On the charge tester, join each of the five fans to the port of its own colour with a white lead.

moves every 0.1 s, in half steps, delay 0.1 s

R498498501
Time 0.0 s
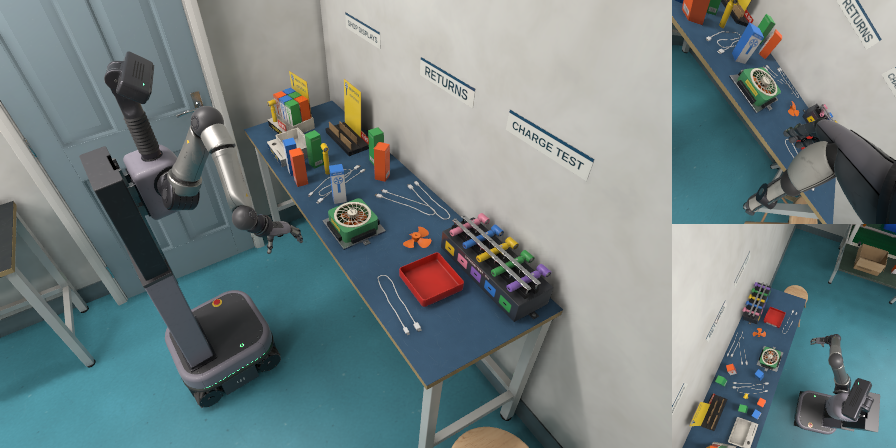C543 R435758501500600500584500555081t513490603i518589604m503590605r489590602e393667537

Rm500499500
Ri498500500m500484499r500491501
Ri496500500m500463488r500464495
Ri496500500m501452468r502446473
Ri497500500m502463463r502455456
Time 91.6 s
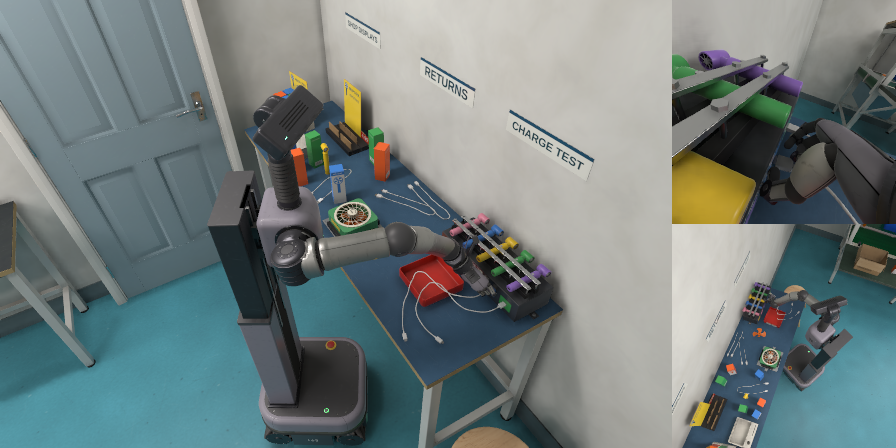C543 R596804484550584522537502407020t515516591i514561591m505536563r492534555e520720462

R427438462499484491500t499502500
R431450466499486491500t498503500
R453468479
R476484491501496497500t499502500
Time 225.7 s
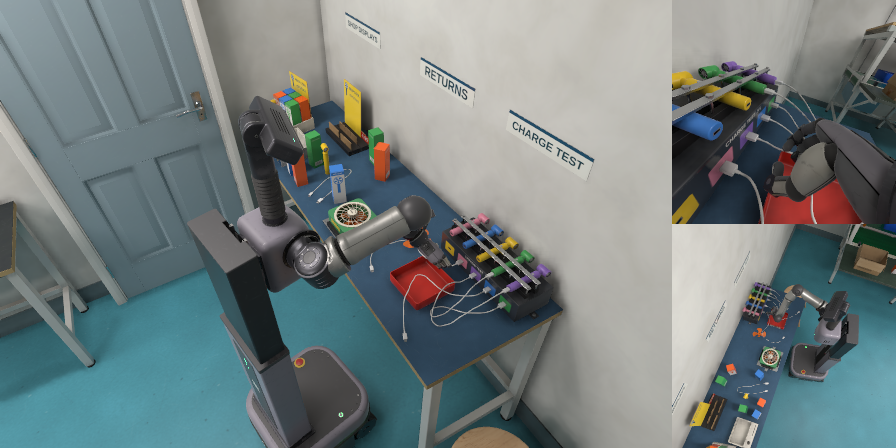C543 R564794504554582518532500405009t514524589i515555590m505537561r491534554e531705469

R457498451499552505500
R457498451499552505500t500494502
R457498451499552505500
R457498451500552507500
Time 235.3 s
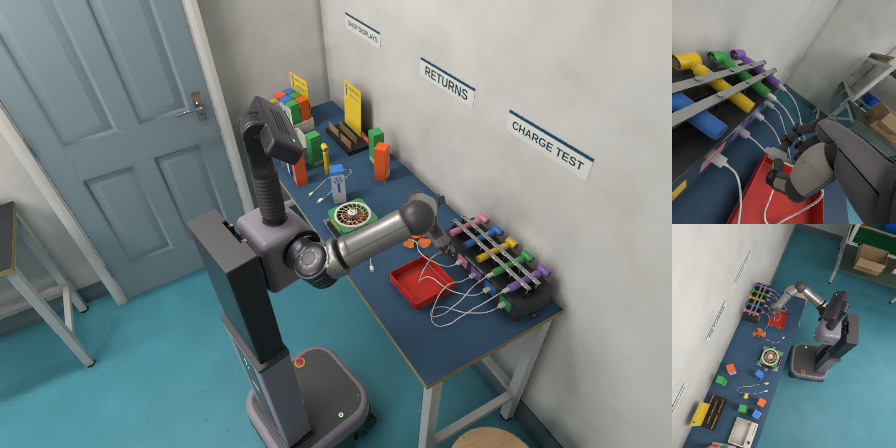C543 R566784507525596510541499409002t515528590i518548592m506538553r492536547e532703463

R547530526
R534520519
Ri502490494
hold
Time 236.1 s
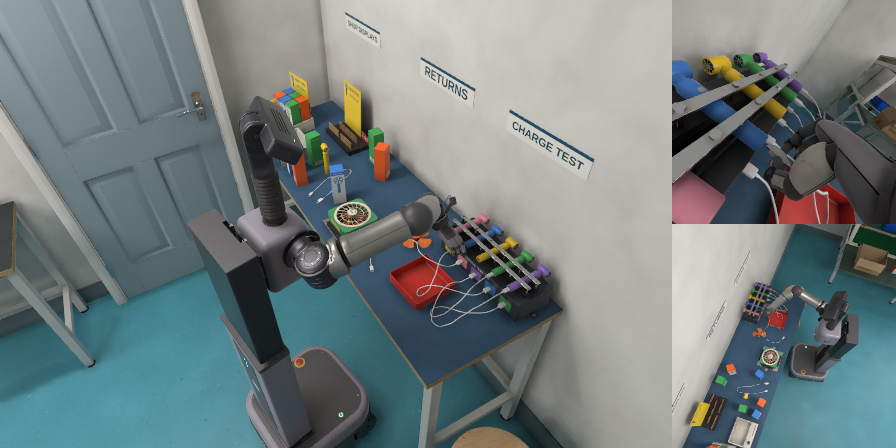C543 R576791513525596511543499410002t519529590i515548592m506538553r492536547e532710470

hold
hold
hold
Rt499510495i502489493
hold
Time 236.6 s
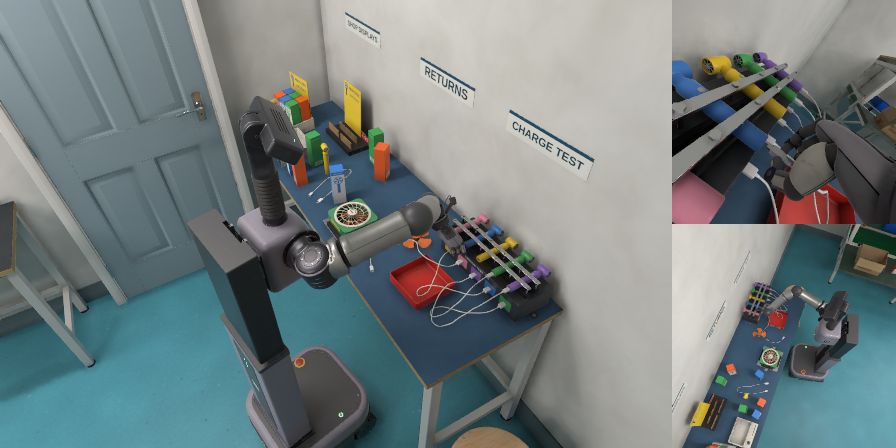C543 R576791513525596511543499410002t518529590i515548592m506538553r492536547e532710470

hold
Rt501511494i498488492
hold
hold
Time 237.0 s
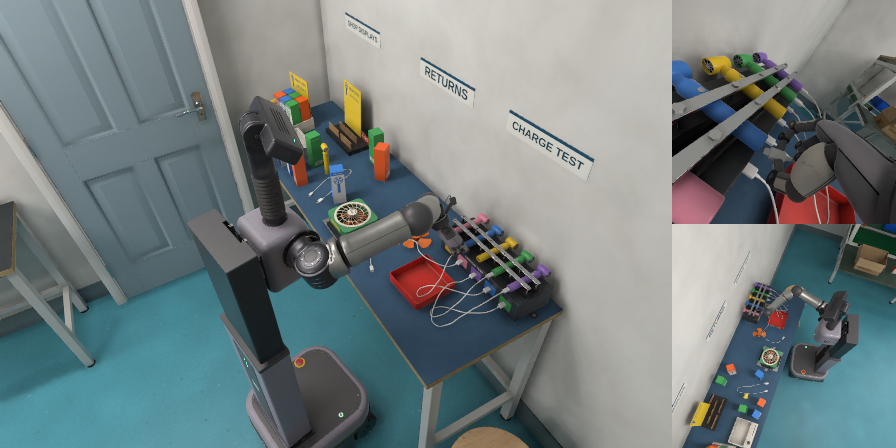C543 R576791513525596511543499410002t515528591i520548592m506538553r492536547e532710470

Rt503511494i501489493
hold
hold
R498498504496508493500
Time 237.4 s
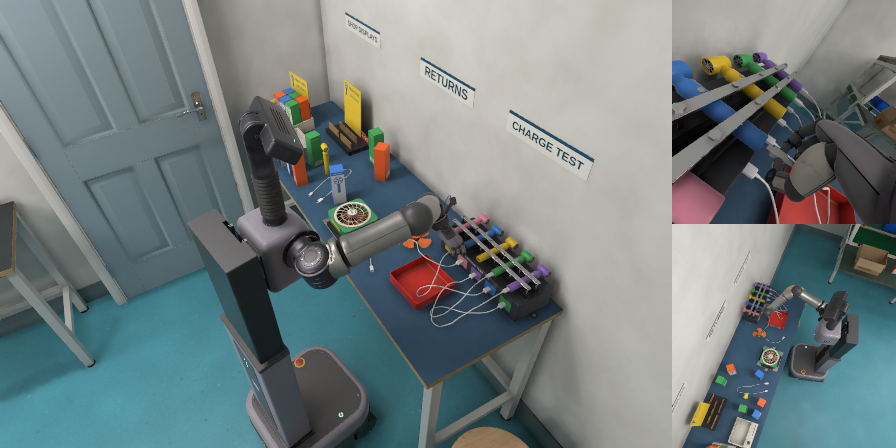C543 R576791513525596511543499410002t517528590i516548592m506538553r492536547e532710470

R499498505496516489500
R500500507495516487500
R501500506
R503498505498504497500
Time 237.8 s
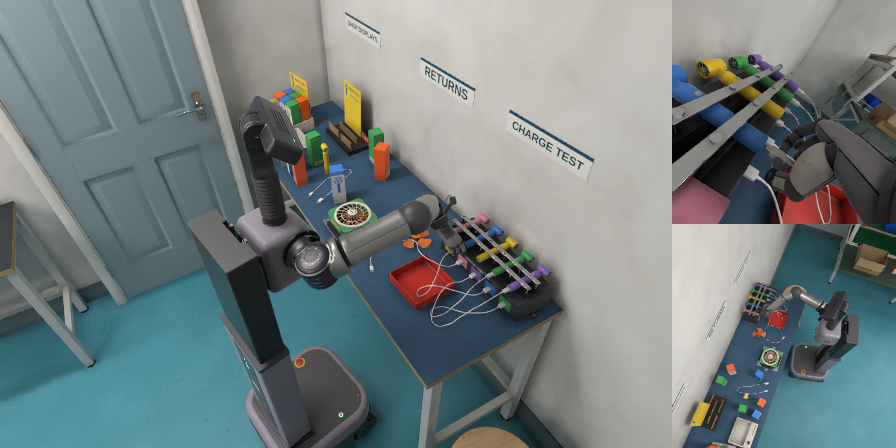C543 R576791513530595507537496407002t517528590i517548592m506538553r492536547e532711472

R504498502
hold
hold
R498498501
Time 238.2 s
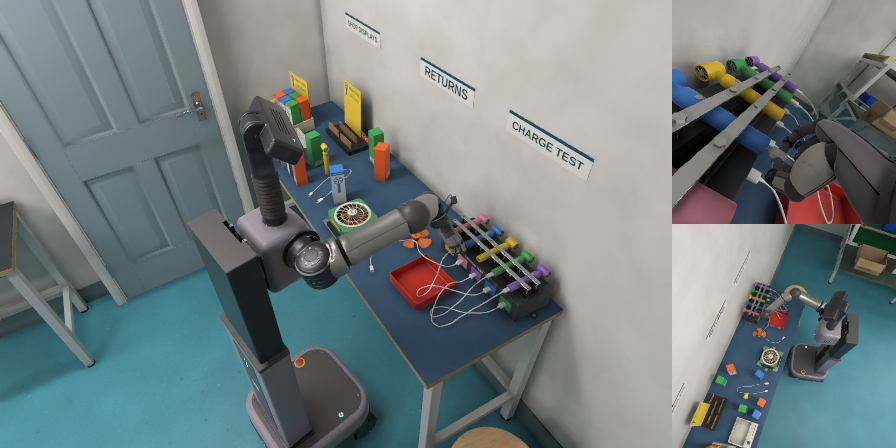C543 R577791513531595506535494407002t517528590i517548592m506538553r492536547e531712474

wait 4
R500498500500496500500t500513494i501487492
R500498500500494500500t501513493
R503498501
R505500504500498500500
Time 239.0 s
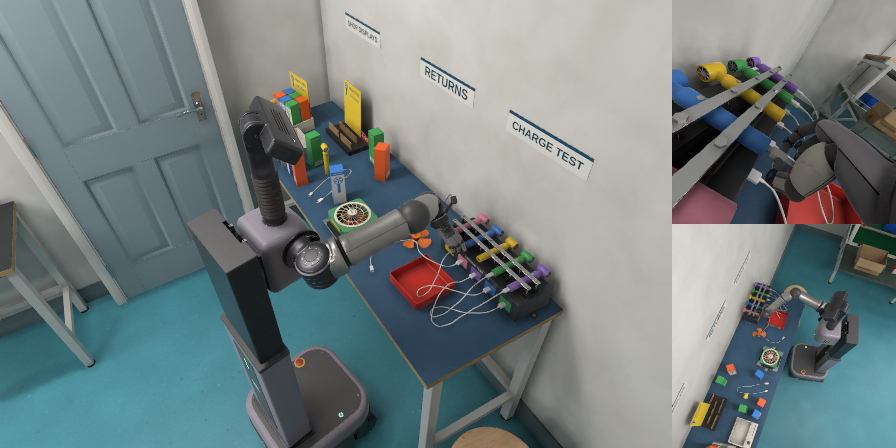C543 R577791514531595506537494407002t516528590i517548592m506538553r492536547e531712474

R506500506500502500500
R507500508500504500500
R507500508500504500500
hold
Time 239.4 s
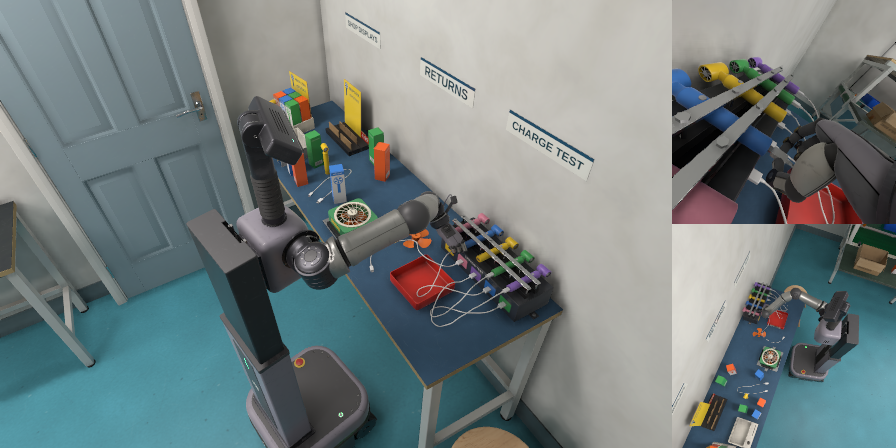C543 R578791514531595506537494407002t515528590i516548592m506538553r492536547e531712474

hold
hold
hold
hold
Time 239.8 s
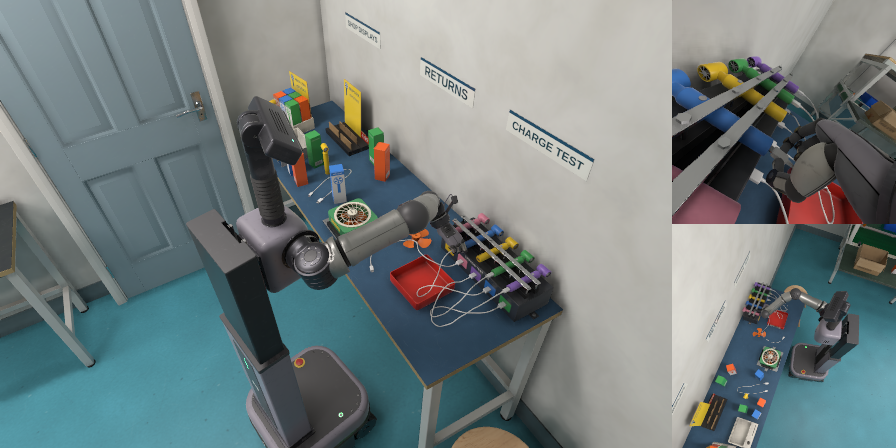C543 R578791514531595506536494407002t515528590i516548592m506538553r492536547e531713475

hold
hold
hold
R508498502503496501500t503520489i503481486
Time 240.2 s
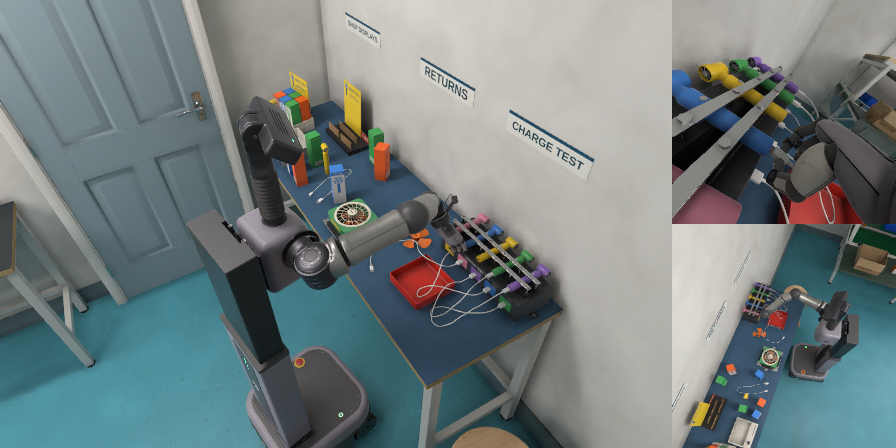C543 R578791514531595506536494407002t515529590i516548592m506538553r492536547e531713475

R511498503505492501500t505526481i506476478
R512498505496492498500
R511498507490496494500t506527480i506476479
R512498509496500498500
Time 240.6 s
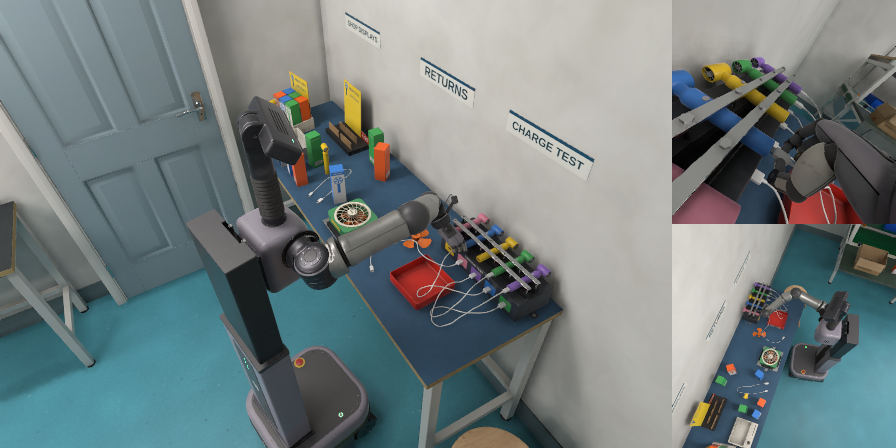C543 R578791514530595507539495408001t514529589i516547590m506538553r492536547e532712474

R513498511508502502500t506526481
R513500511505500501500
R512498509495500496500
R512500509496500498500
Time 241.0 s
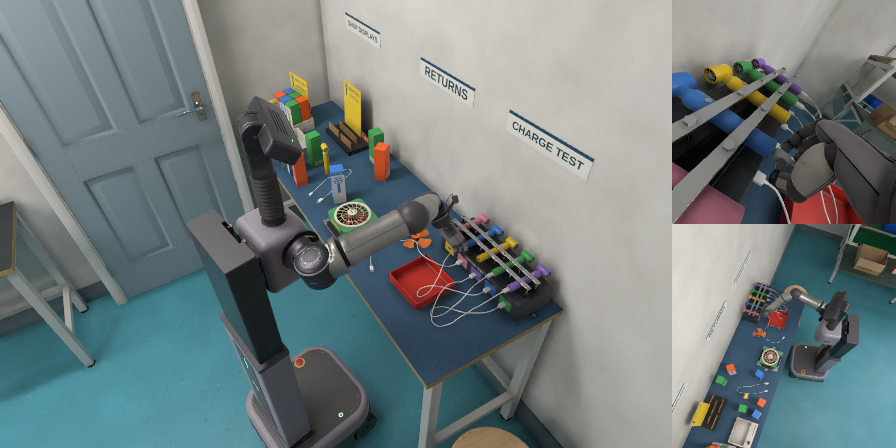C543 R579791514530595508538495408000t513530589i515548591m506538553r492536547e531713474

R511500510504500502500
R511500510509500504500
hold
hold
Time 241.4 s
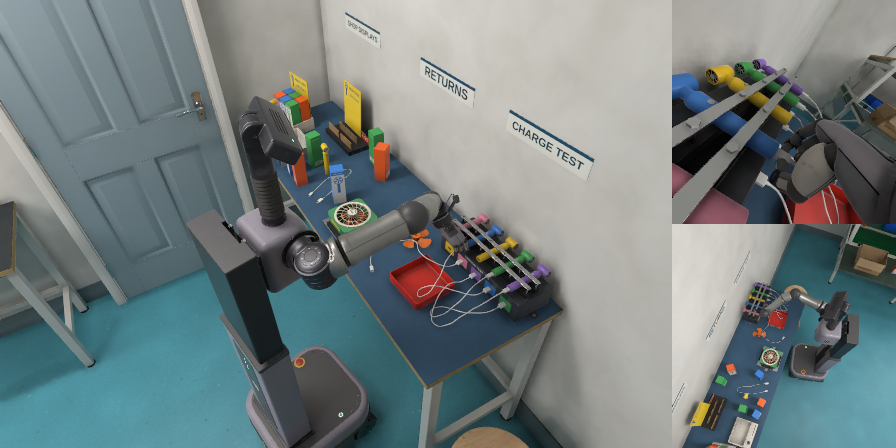C543 R580791515530595508538496408000t512531589i515548591m506538553r492536547e531713475

hold
R505498504497496499500t506520487i505480485
R503498501496492498500t502507496i501492496
R502498499495490499500t500499500i500500501
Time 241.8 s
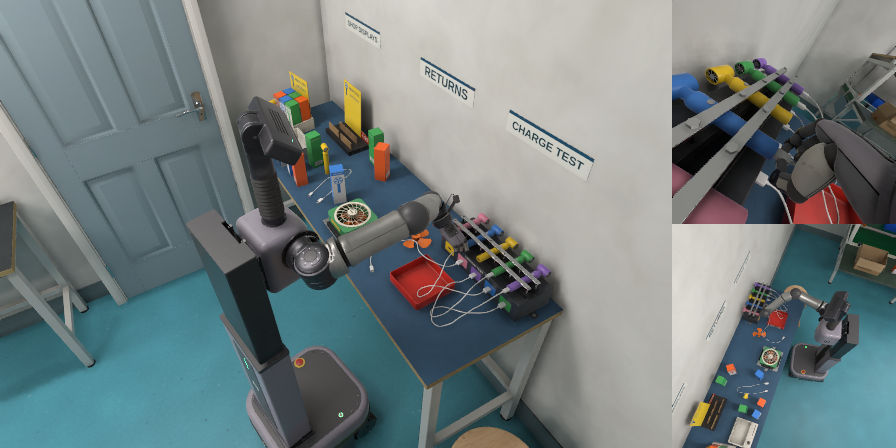C543 R580791515530595509539496408000t513530589i515548591m506538553r492536547e531713474

R499498498497492499500t500498500i500501500
R499498498498494501500t500498500i500503500
R496496498500496500500t501497500i500503499
R493480495t501492501i499509499m500499504r500499504
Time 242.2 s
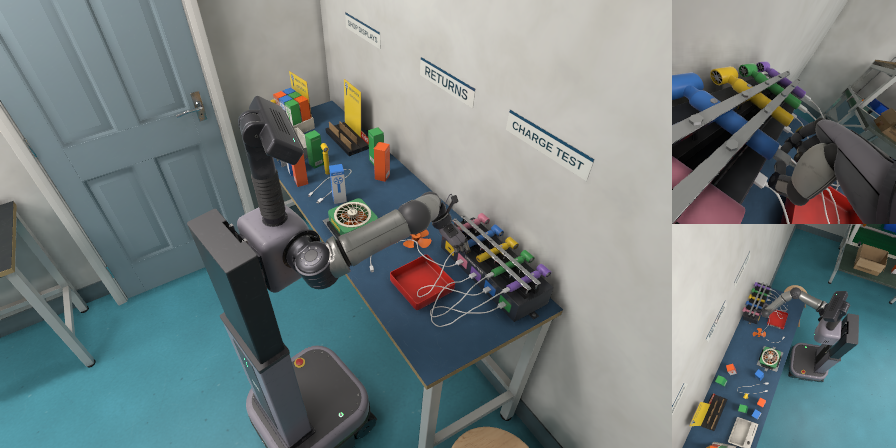C543 R580791515530595509543495410004t512527589i515551591m506538553r492536547e532712473

R487462494502498496500t502491501i499507500m500500505
R472446488509498488500t502495501m500500505r500500505
R459440482516496479500t501500500m500500505r500499505
R450442478521496472500m500499504
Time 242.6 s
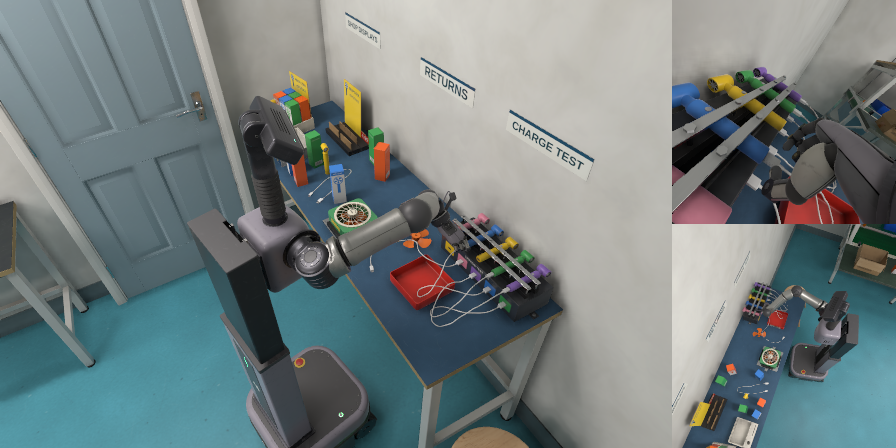C543 R578786514533594511544495410016t514519590i514558591m506538558r492535551e532708471

R446448476523496468500m500499504r500499503
R449456477522498471500
R456464480520498474500
R470476488513500483500
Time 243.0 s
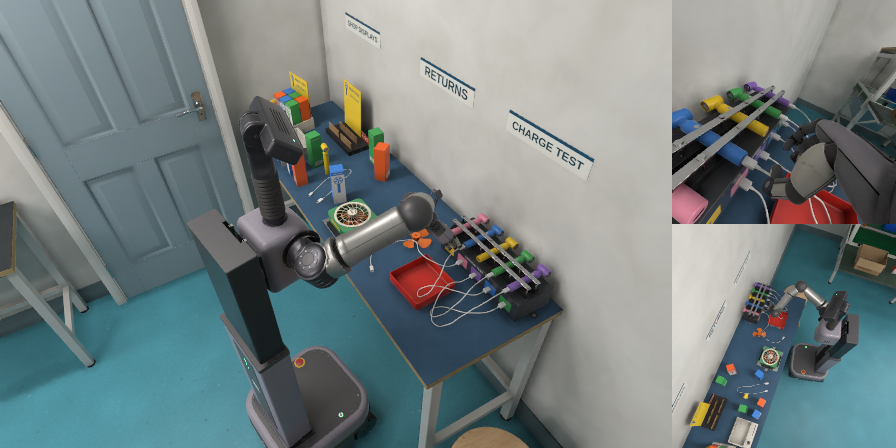C543 R570777510548585523545499411014t514521590i514558591m506536562r492534555e530699463

R483486494
hold
hold
hold
hold
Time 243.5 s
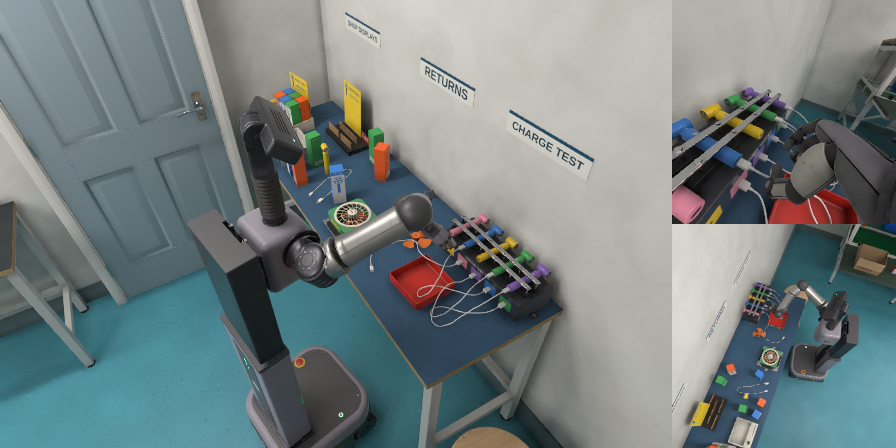C543 R568775509552581527545500411014t514521590i514558591m506536563r492534555e530696460

hold
R483496503498514501500
R468496505499530503500
R456496507499544505500e497514541
R449496509497548506500e498518543
R448494510497550506500
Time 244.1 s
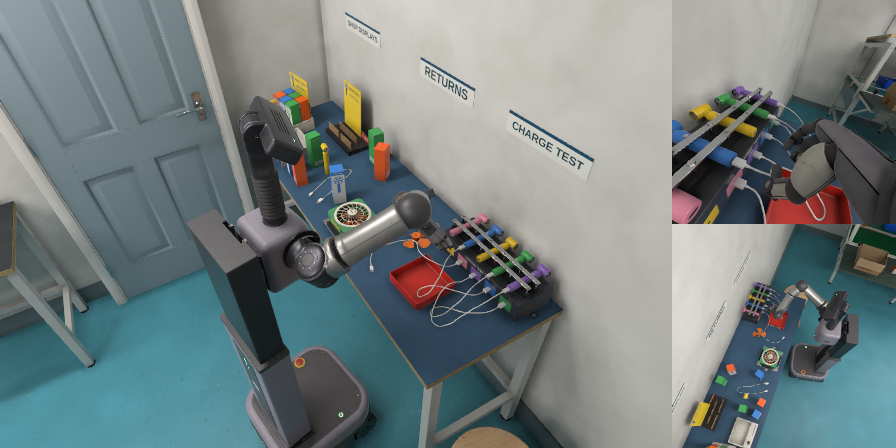C543 R565775509554582520534500406014t514521590i514558591m506536563r492534555e529697463

R447494508497550506500
R447494508500550507500
R448494507500550507500e488508539
R450494506500550507500e489508537
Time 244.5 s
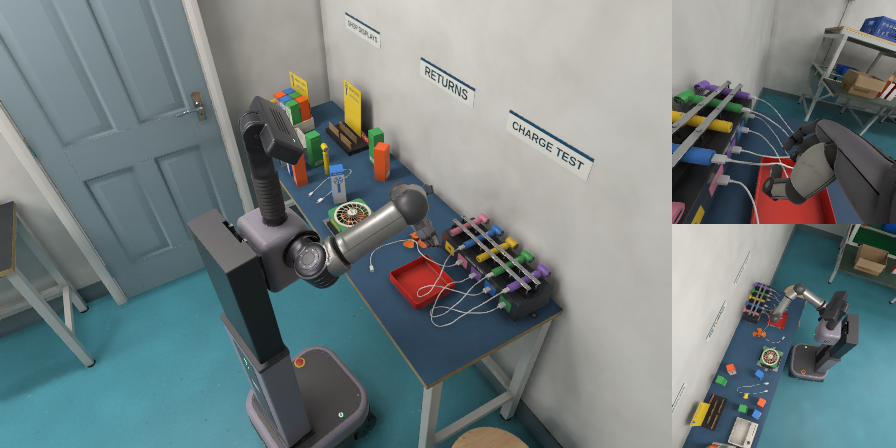C543 R557774510554584504508500400014t514521590i514558591m506536563r492534555e529699470

R450494506500550507500
R450494506501550506500
R450494506501550506500
R450494506501550506500
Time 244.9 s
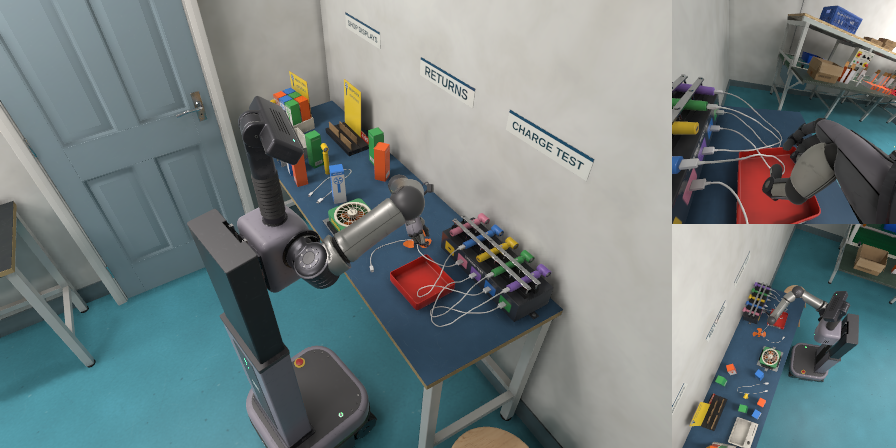C543 R549773510550586490480500402014t514521590i514558591m506536563r492534555e527701475

R451496508501550506500
R451494508503550505500
R452494505504550507500
R452494505504550507500
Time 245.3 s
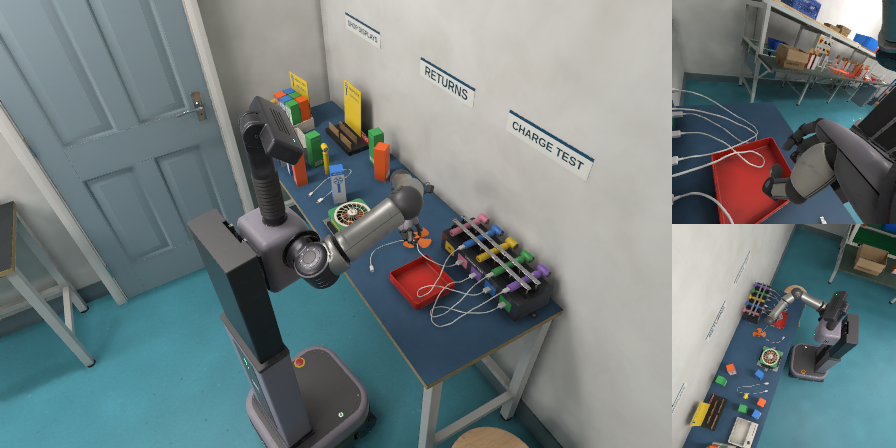C543 R541773511543588478454500411014t514521590i514558591m506536563r492534555e527703478

R452494505504550507500
R452494505505552504500
R452494505505550504500
R452496505505550504500
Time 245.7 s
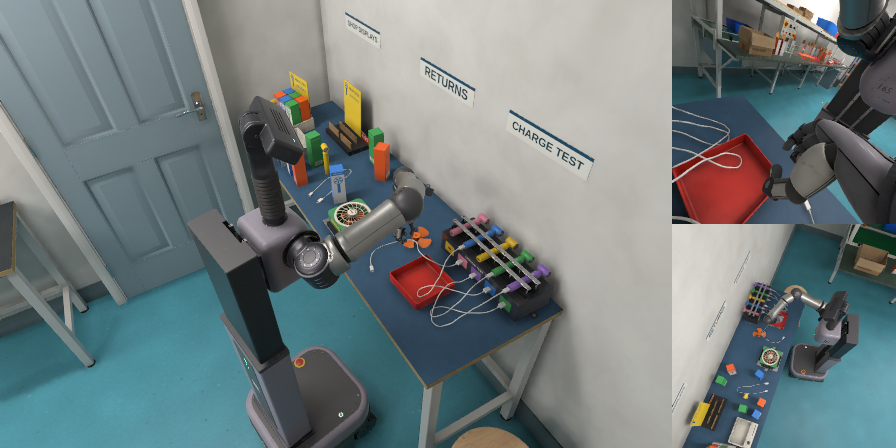C543 R534772511532590469432500427014t514521590i514558591m506536563r492534555e527704478

R451496503505550504500
R451496503506550503500
R451494503506552503500
R453494502506552503500
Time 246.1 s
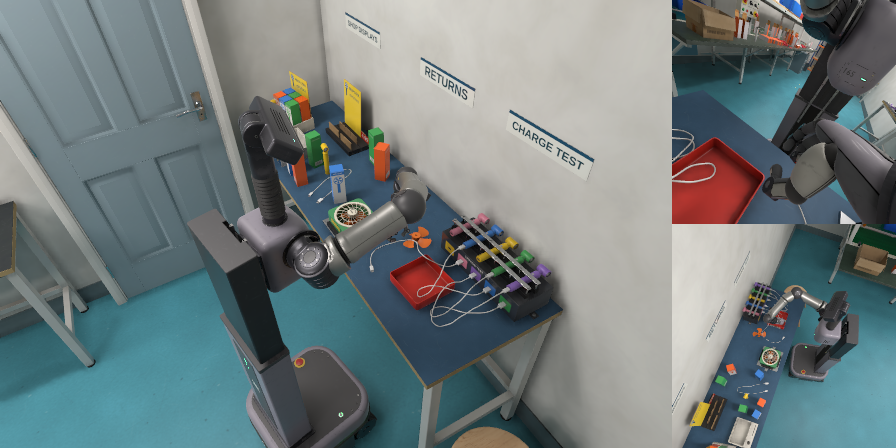C543 R526772512522591465414500448014t514521590i514558591m506536563r492534555e528704475

R453494502506550503500
R454494504506548503500
R455494503506544503500
R467496503505532501500
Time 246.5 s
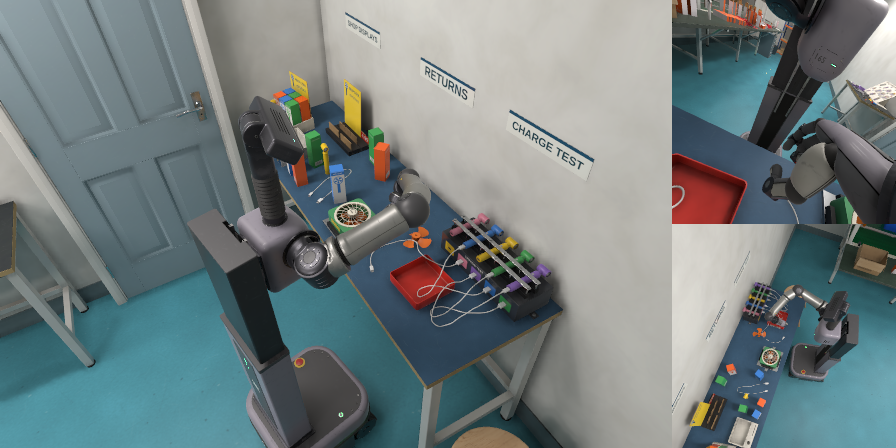C543 R518771512510593464404500474014t514521590i514558591m506536563r492534555e530703470

R482496501503518501500
hold
hold
hold
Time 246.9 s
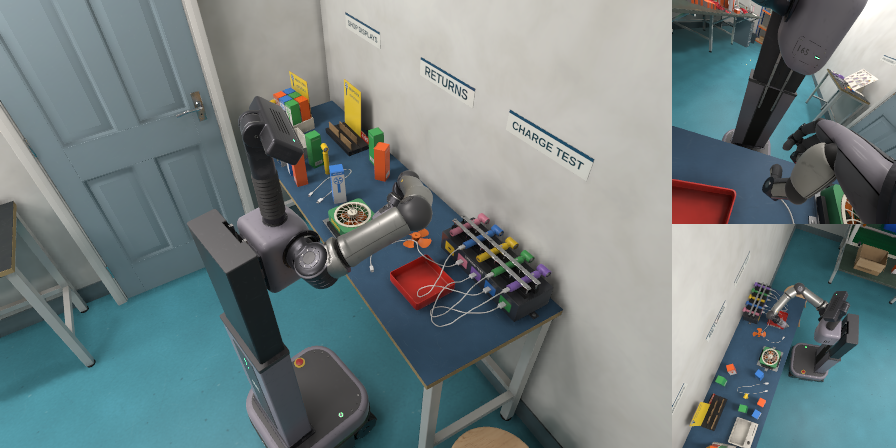C543 R514771513505593464401500487014t514521590i514558591m506536563r492534555e531702467

hold
hold
R497500499
R497502499
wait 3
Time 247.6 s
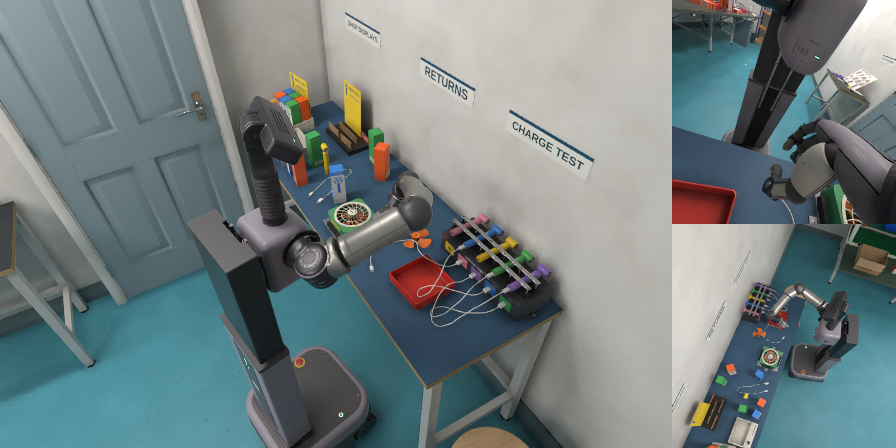C543 R514771512504593464401500487014t514521590i514558591m506536563r492534555e531703467

hold
B500502500
B500506498
B499512496
B499519493
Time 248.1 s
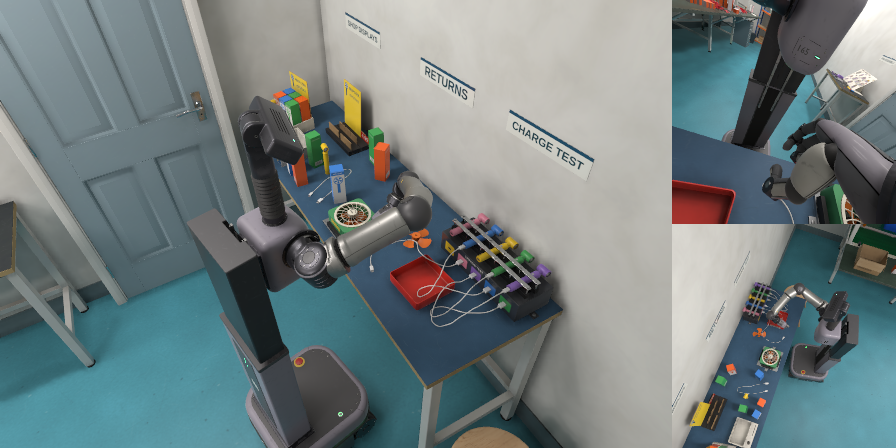C543 R514771513504593465401500488014t514521590i514558591m506536563r492534555e530703467

B499525490
B499532487
B498538485
B498544484
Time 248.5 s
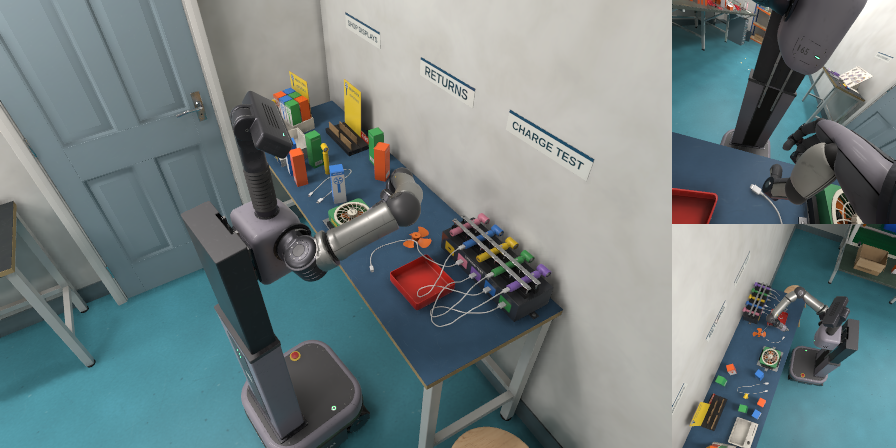C543 R508771519503593464400500491014t514521590i514558591m506536563r492534555e524703472

B498549482
B498554479
B498558477
B498562475
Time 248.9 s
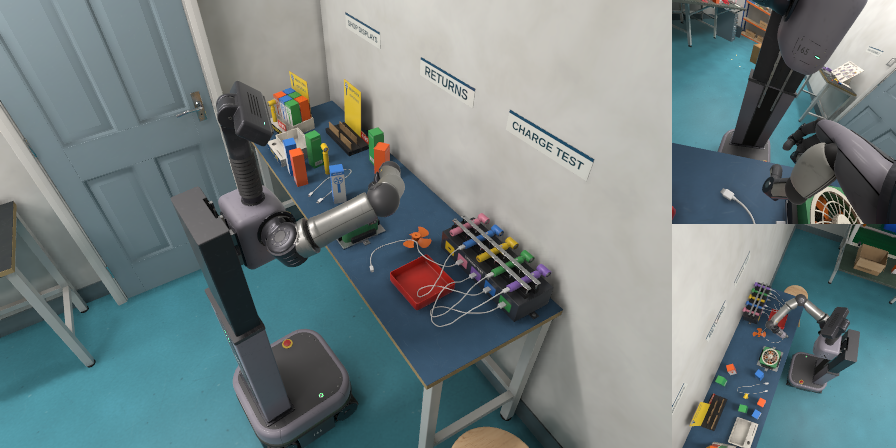C543 R498771531501593464400500496014t514521590i514558591m506536563r492534555e512703482

R498498501 B498566474
B497570473
B497573472
B497575471
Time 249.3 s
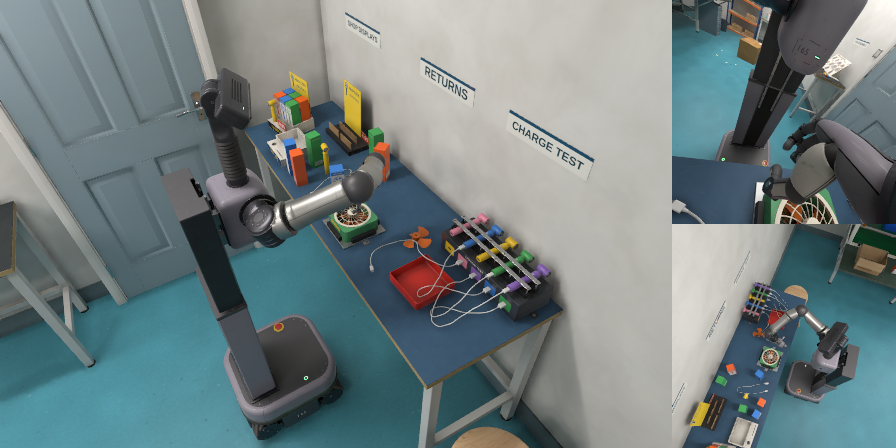C543 R485771547499593464400500504014t514521590i514558591m506536563r492534555e496703497

B498576471
B498577470
B498578470
B498578470
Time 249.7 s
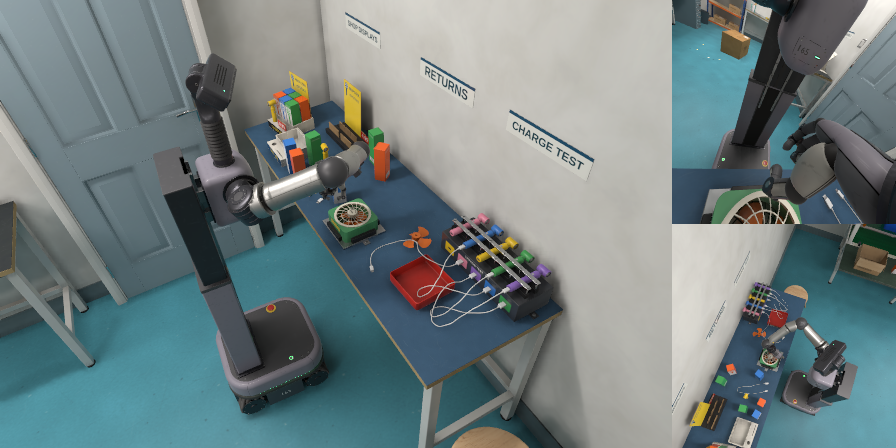C543 R472771567496593464401500512014t514521590i514558591m506536563r492534555e479703516

B498577470
B498576470
B498574471
B497572472
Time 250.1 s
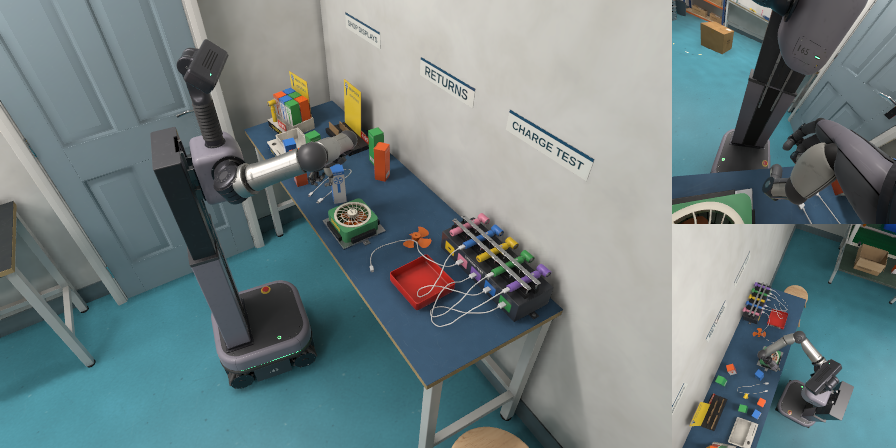C543 R461771588493593465402500521014t514521590i514558591m506536563r492534555e463703537

B497569474
B498566475
B498561476
B498557477
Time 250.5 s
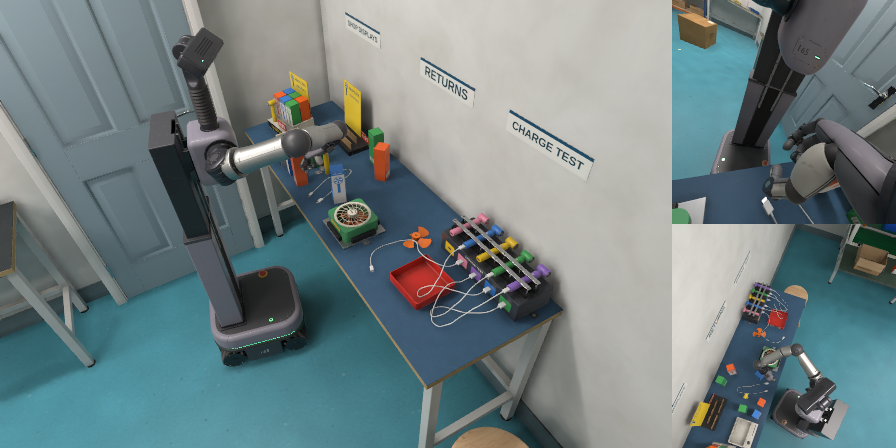C543 R452771608490593466404500528014t514521590i514558591m506536563r492534555e450703556

B498552480
B498548482
B498542484
B498536486
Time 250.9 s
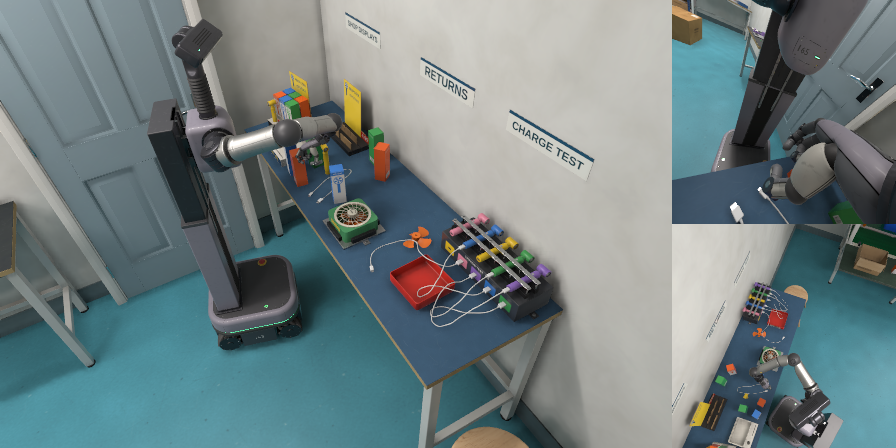C543 R447771622488593466406500533014t514521590i514558591m506536563r492534555e442703572

B499530488
B499523491
B499517493
B499510496
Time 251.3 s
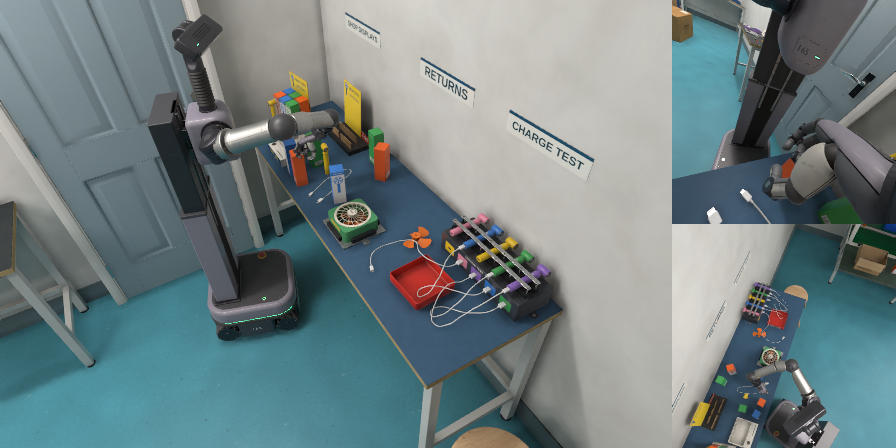C543 R444771631487593466407500536014t514521590i514558591m506536563r492534555e437703582

hold
hold
hold
hold
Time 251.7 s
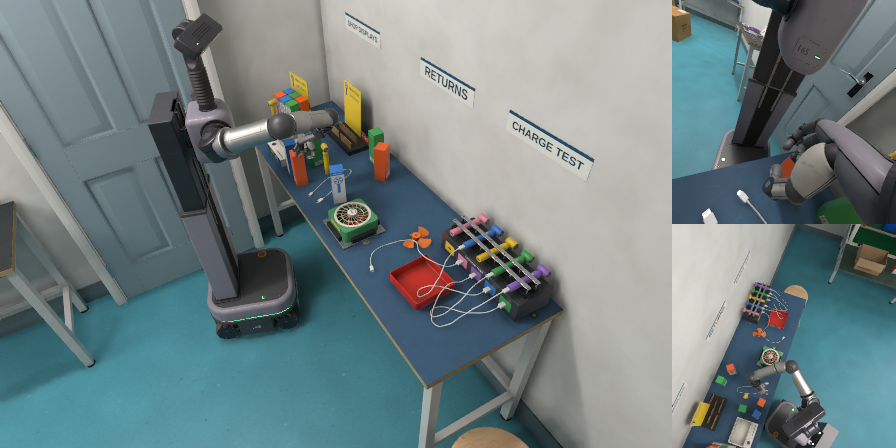C543 R444771632487593467407500537014t514521590i514558591m506536563r492534555e436703584

hold
hold
hold
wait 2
R499524503499502498500
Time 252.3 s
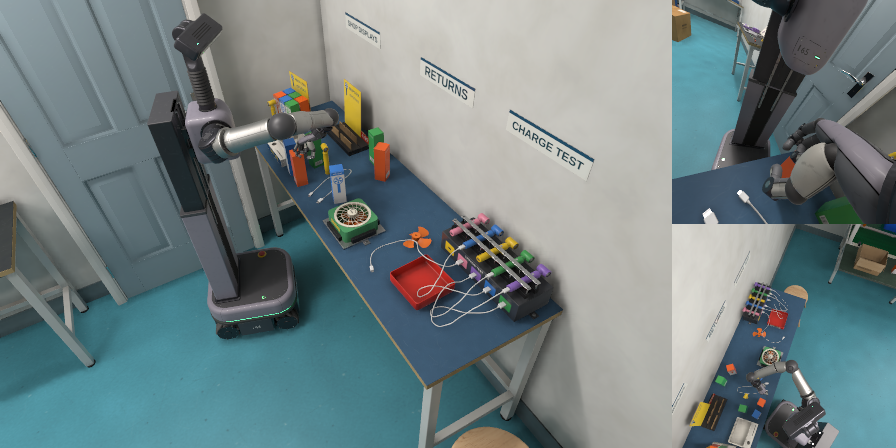C543 R444771632487593467407500537014t514521590i514558591m506536563r492534555e436703584

R502552503497502495500
R505588504496504493500
R506612506497506490500
R506622506497506490500
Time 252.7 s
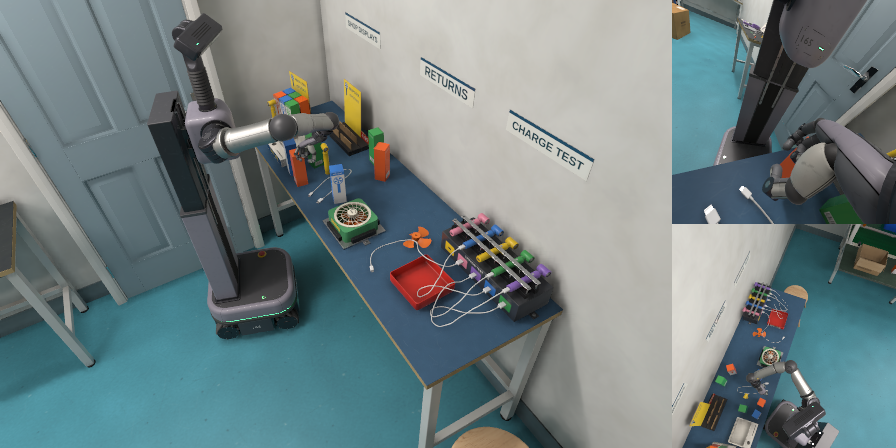C543 R444777632488593466407502538014t514521590i514558591m506536563r492534555e437705585

R506620506498506492500
R504610507
R504598507
R502584508
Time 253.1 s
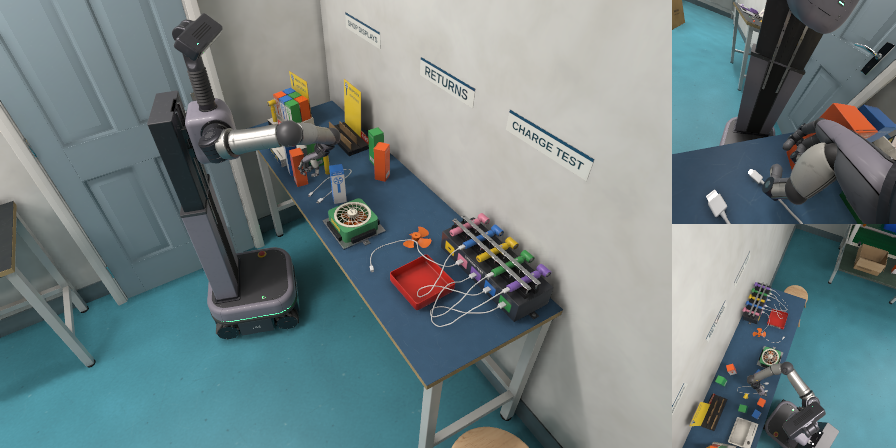C543 R446796633490593465409506541014t514521590i514558591m506536563r492534555e440715589

R501570506
R500546504
hold
hold
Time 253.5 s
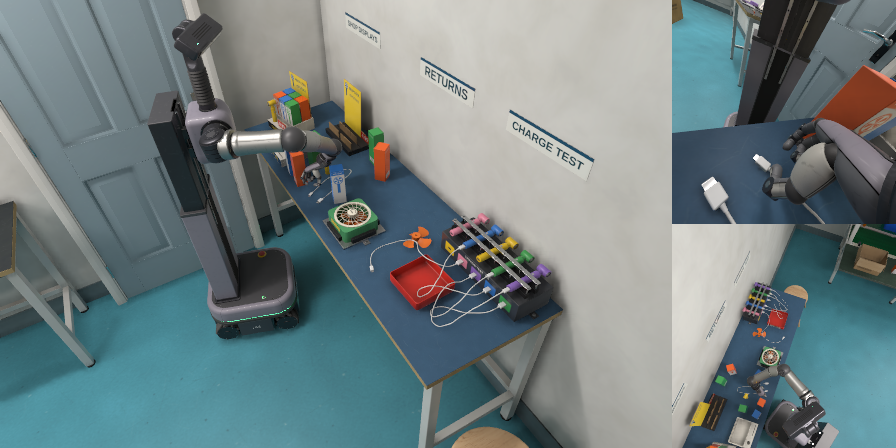C543 R446808633491593465409506541014t514521590i514558591m506536563r492534555e442723593

hold
hold
hold
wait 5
R496518493499498498500
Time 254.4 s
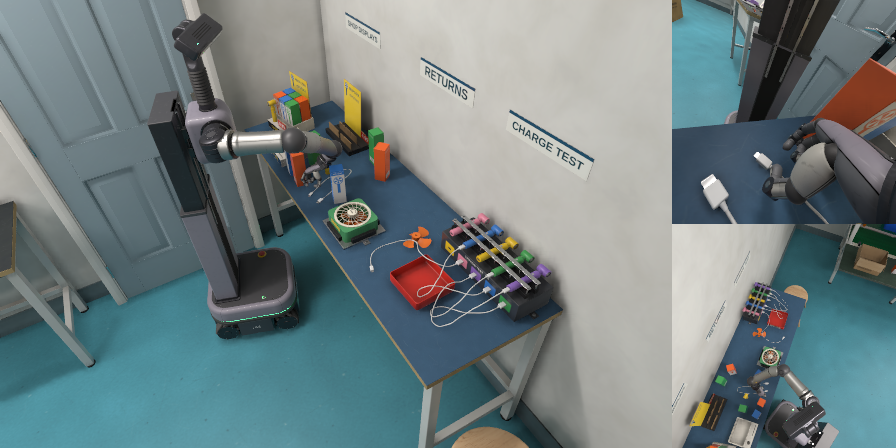C543 R446809634491593465409507541014t514521590i514558591m506536563r492534555e442723593

R494536485
R494548485499496498500
R496546489
R497532495
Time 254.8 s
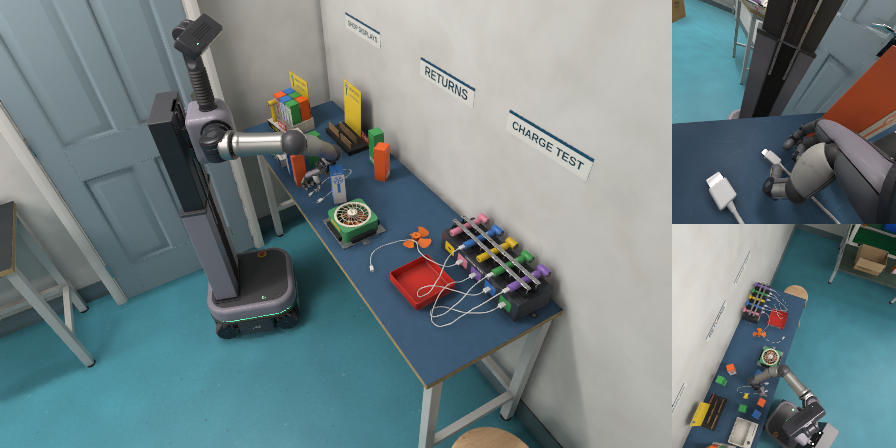C543 R446815632492593464408507540014t514521590i514558591m506536563r492534555e442725593

R497518499
hold
hold
hold
Rt500504501i500496501
